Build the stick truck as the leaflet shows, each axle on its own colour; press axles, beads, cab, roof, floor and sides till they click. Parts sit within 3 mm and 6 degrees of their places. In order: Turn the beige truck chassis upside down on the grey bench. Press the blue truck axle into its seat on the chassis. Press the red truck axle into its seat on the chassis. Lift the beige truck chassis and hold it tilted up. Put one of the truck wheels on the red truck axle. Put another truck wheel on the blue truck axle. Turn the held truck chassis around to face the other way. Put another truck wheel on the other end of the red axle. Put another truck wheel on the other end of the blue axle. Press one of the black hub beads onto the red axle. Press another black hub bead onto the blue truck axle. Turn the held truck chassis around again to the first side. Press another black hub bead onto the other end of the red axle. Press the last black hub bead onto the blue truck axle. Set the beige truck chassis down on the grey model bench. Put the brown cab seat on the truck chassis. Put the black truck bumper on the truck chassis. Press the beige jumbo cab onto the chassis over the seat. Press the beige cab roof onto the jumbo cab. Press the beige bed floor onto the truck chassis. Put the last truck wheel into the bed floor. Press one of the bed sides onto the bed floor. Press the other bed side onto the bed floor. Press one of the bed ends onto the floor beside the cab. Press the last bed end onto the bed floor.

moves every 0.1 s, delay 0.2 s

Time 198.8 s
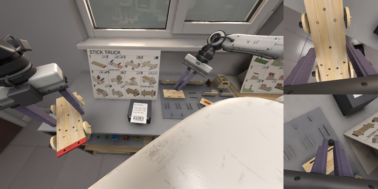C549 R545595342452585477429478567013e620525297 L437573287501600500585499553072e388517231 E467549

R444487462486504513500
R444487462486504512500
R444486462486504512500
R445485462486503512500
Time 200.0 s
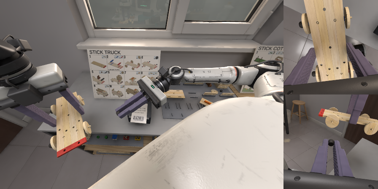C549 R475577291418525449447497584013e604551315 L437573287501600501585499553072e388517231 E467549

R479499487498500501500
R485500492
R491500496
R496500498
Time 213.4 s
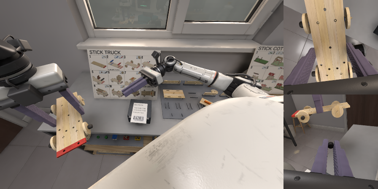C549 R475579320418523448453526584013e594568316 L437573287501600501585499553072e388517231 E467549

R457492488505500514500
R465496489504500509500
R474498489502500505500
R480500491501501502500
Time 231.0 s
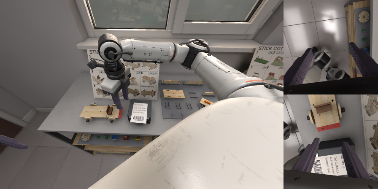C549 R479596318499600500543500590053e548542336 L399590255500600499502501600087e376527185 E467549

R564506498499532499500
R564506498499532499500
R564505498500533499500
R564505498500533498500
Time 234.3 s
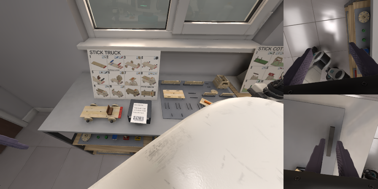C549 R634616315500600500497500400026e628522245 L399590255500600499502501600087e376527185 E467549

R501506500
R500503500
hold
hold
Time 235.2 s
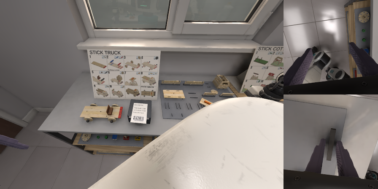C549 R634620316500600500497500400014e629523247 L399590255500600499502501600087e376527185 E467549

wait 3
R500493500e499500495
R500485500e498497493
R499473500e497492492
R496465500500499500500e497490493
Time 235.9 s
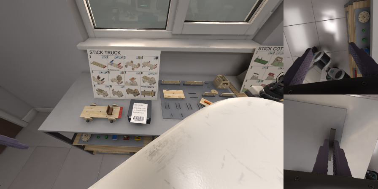C549 R634619316500600500497500400010e628523246 L399590255500600499502501600087e376527185 E467549

R487468500500496500500e497490493
R476476500500493500500e497491496
R461486501499489500500e499495500
R449494502499486500500
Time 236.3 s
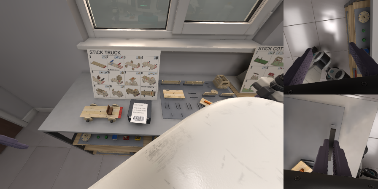C549 R631606316500600501500501400010e627519243 L398590255500600499502501600087e376527185 E467549

R442498502500484501500
R438498502500483501500
R436498502500483501500e505504523
R436498502500483501500e505508532
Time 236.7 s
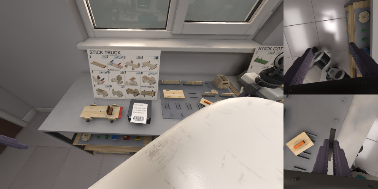C549 R611602316501600500520500402010e627517245 L399590255500600499502501600087e376527185 E467549

R437498502500482501500e504508541
R437498501499482501500e502510551
R436498502499483501500e498515561
R437499502500483501500e491521567
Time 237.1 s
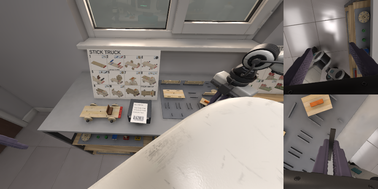C549 R583600316501600501545500411010e629518259 L399590255500600499502501600087e376527185 E467549

R437499502500482501500
R436498502500482501500
R436498502500483501500
R436498502500483501500
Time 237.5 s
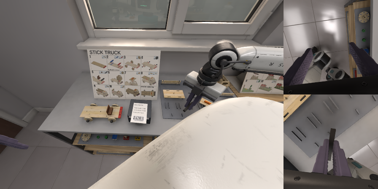C549 R555600317501600500567500426010e624527289 L398590255500600499502501600087e376527185 E467549

R436498502500483501500
R436498501500482501500
R436498501500482501500e432516540
R436498501500482501500
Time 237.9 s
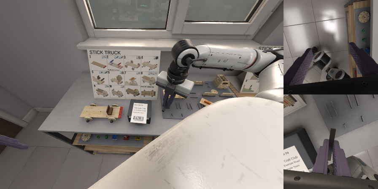C549 R526599317500600500584500446010e601541319 L399590255500600499502501600087e376527185 E467549

R437497502501483501500
R437498501501483501500e436496515
R439499501500483501500e440491509
R442501502500484502500e446494503
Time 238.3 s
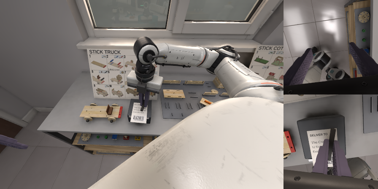C549 R499597318500600500596500471010e570546334 L399590255500600499502501600087e376526185 E467549

R453507502500487502500
R466513502501491502500
R481520501501495501500
R492525501500497501500
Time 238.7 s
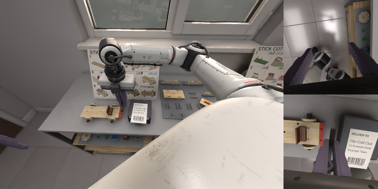C549 R474599318500600499600499494010e546545335 L399591255500600499502501600087e376527185 E467549

R498525500
R500521500
R500515500
R500509500
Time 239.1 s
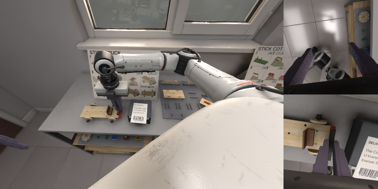C549 R469609318500600500600500499010e542549334 L399591255500600499502501600087e376527185 E467549

R501504500
hold
R500500500
hold
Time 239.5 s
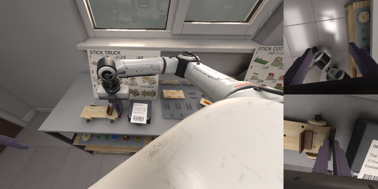C549 R469613318499600500600501499010e543552334 L399590255500600499502501600087e376527185 E467549

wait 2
R500500500500501500500
R500501501
R500502501
R500503500
R500504500
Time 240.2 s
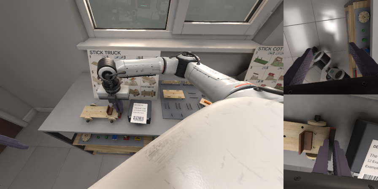C549 R469614318499600500600501498010e543552334 L399590255500600499502501600087e376527185 E467549

R500504500
R500504500
R500504500
hold
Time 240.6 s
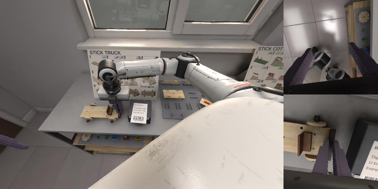C549 R469615318499600500600501498010e543552334 L399590255500600499502501600087e376527185 E467549

hold
hold
R500500500500500500511
hold
hold
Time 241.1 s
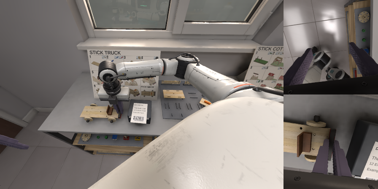C549 R469616318499600500600501498010e543553334 L399590255500600499502501600087e376527185 E467549

hold
R500497500
R500491500
R501480500
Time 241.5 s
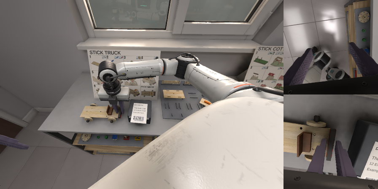C549 R469616318499600500600501498021e543553334 L399590255500600499502501600087e376527185 E467549

R501468500
R507465502500498499500
R516471506500496499500
R529481511500493500500
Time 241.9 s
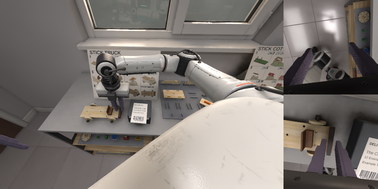C549 R469608318499600500600501498021e543549334 L399590255500600499502501600087e376527185 E467549

R542491515500489500500
R552497518500486500500
R557499520500485499500
R559499521500485499500
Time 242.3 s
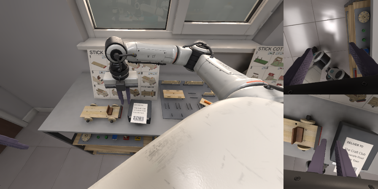C549 R481599323499600500600501509021e555545336 L399591255500600499502501600087e376527185 E467549

R559499521499484499500
R558499521500484499540
R559499521500484499540
R559498521500484499540
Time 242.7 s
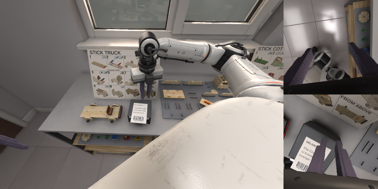C549 R507598332499600500595501533021e582543330 L399590255500600499502501600087e376527185 E467549

R559499521500485499540
R559499521500485499540
R559499521500484500526
R559499521500484500500
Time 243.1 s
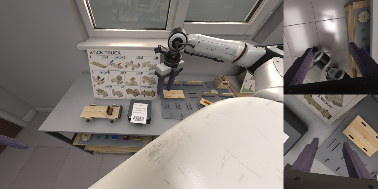C549 R533597342500600500584500554061e604538317 L399590255500600499502501600087e376527185 E467549

R559498521501484499500
R559499521501484499500e518493475
R558499521500484499500e513497480
R559499521500484499500
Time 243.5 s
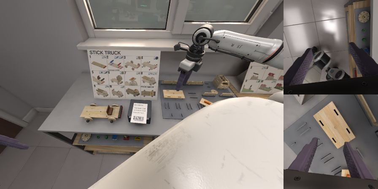C549 R559597352499600500569500572061e617533303 L399590255500600499502501600087e376527185 E467549

R559498521501484499500
R559499521501484499500
R559499521500484499500
R559499521500484499500
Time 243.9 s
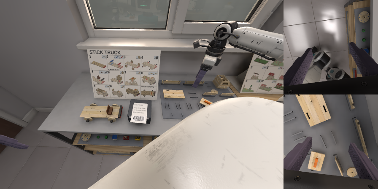C549 R585596361499600500550500587087e621531295 L399590255500600499502501600087e376527185 E467549

R558499522501484499500
R557499522501484499500
R557499522501484499500
R551500520501486499500
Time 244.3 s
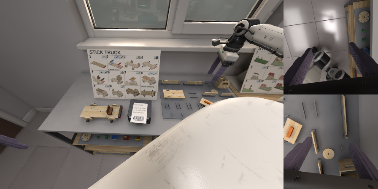C549 R611595371499600500527500596087e621531296 L399590255500600499502501600087e376527185 E467549

R541502516500489498500
R527506511500492498500
R514512506
R506513504501498499500
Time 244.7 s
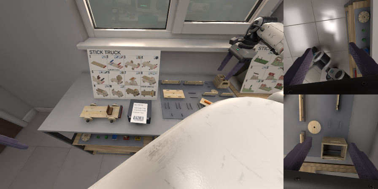C549 R634595379499600500507500600087e614534307 L398590255500600499502501600087e376527185 E467549

R502511502
R500507501
R499503501
hold
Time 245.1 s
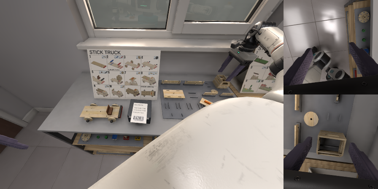C549 R638600380499600500503500600087e611536310 L399590255500600499502501600087e376527185 E467549

hold
hold
R500503500
R500507500
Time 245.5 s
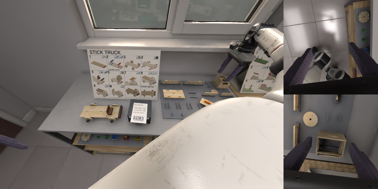C549 R638601381500600501503499600087e611536310 L399590255500600499502501600087e376527185 E467549

R500513500
R500518501
R500520501499500500500
R500519501
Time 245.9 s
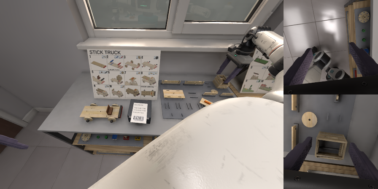C549 R638605381500600500503500600087e611536310 L399590255500600499502501600087e376527185 E467549

R500514501
R501509500
R500504500
hold
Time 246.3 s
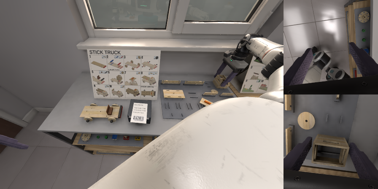C549 R638613381500600500503500600087e609539312 L399590255500600499502501600087e376527185 E467549

hold
R500500500500500499460
R500500500500500499460
R500500500500500500460
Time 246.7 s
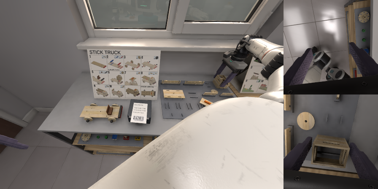C549 R638613381500600500503500600087e609539312 L399590255500600499502501600087e376527185 E467549

R500500500500500500460
R500500500500500500490
R500500500500500500490
R500500500500500500490
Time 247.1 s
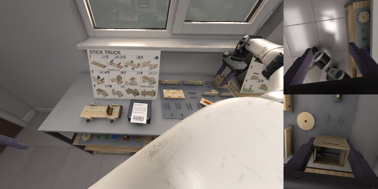C549 R637613381501600500503500600071e610539311 L399590255500600499502501600087e376527185 E467549

hold
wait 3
R500493500
R500485500
R499473499
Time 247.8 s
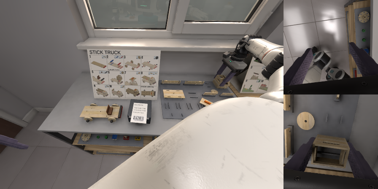C549 R638613381501600500503500600071e610539312 L399590255500600499502501600087e376527185 E467549

R496465499
R488467496
R477475492
R462486488
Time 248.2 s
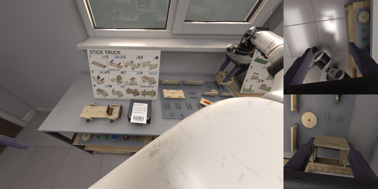C549 R637602381501600500503500600071e611536310 L399590255500600499502501600087e376527185 E467549

R450495484
R443498481e513495480
R440499479499500502500e509498485
R438499480e505500492
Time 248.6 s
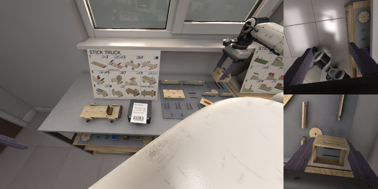C549 R621595376502600500503500600071e618532301 L399590255500600499502501600087e376527185 E467549

R438499480e501500498
R438499480e498502504
R438499480
R438498480
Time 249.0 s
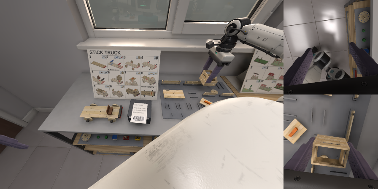C549 R595594367501600500503500600071e621531296 L398590255500600499502501600087e376527185 E467549

R438499480
R438499480
R438498481
R438498481
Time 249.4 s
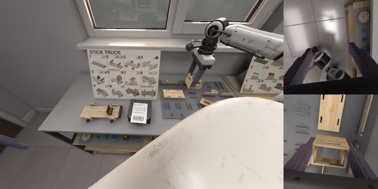C549 R568594358501600500503500600071e618533302 L399590255500600499502501600087e376527185 E467549

R439499480500499501500
R439499480e468506532
R439498481e462507532
R439497481e458508531
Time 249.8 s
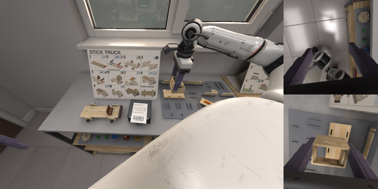C549 R541593348501600500502500600071e607537314 L399590255500600499502501600087e376527185 E467549

R440499480499500501500e451507529
R440498480e449506525
R440498480e446505521
R440499481e442501517
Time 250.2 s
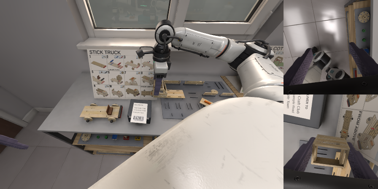C549 R515592340500600500502500600071e587540328 L399590255500600499502501600087e376527185 E467549

R439499481e441498512
R439497480e442489507
R440497480e444487502
R442499482
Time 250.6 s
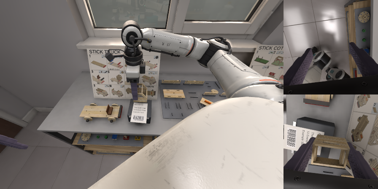C549 R488591331501600499502501600071e561540336 L399590255500600499502501600087e376527185 E467549

R445501483
R455506486
R467513490501499502500
R481521495
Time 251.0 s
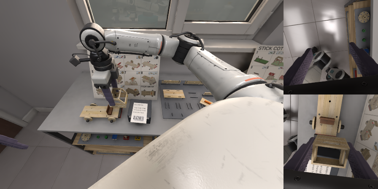C549 R462591322501600499502501600071e535536334 L399590255500600499502501600087e376527185 E467549

R492525498
R498525499
R500521500
R500515501
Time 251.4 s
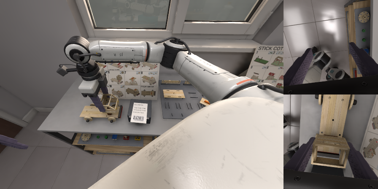C549 R453599319499600500502500600071e527540332 L399590255500600499502501600087e376527185 E467549

R500509501
hold
hold
R500500500
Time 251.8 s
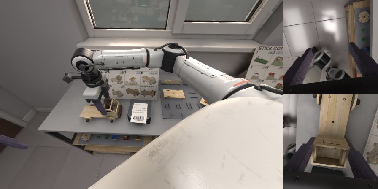C549 R452606319499600500501500600071e527544332 L399590255500600499502501600087e376527185 E467549

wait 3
R500500500499500499500
hold
R500502500
R500503500
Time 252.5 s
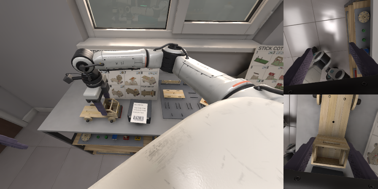C549 R452606319500600499501501600071e527544331 L399590255500600499502501600087e376527185 E467549

R500504500
R500505500
R500505500
R500505500
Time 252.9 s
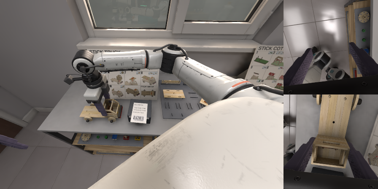C549 R452608319500600499501501600071e527544331 L399590255500600499502501600087e376527185 E467549

R500506500
R500508500
R500510500
R501512500
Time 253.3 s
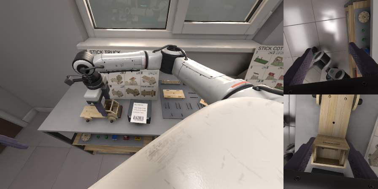C549 R452609319500600499501501600071e526545331 L398590255500600499502501600087e375527185 E467549

R501514500
R502515500
R501500500
R502500500
